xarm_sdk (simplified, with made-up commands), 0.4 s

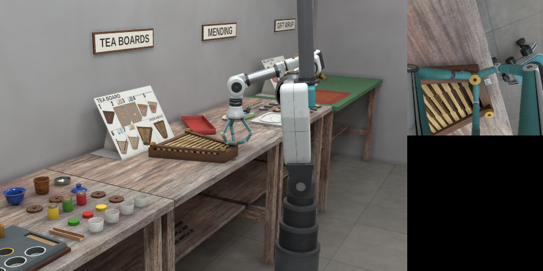R 318 -474 36, 0 0 -100, -39 92 0, 18, tips 0 -15 166, 14 4 166, -12 10 166. Base. Camera -27 1683 687, 21 -94 -26, -97 -22 1
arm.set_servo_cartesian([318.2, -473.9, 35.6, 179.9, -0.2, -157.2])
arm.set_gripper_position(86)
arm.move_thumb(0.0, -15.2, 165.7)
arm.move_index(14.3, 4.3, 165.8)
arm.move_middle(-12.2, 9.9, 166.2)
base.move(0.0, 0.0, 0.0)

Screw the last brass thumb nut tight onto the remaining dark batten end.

arm.set_servo_cartesian([318.5, -473.2, 36.3, 180.0, -0.2, -171.7])
arm.set_gripper_position(15)
arm.move_thumb(0.0, -5.8, 161.1)
arm.move_index(-0.8, 8.7, 159.9)
arm.move_middle(-6.2, -6.1, 160.0)
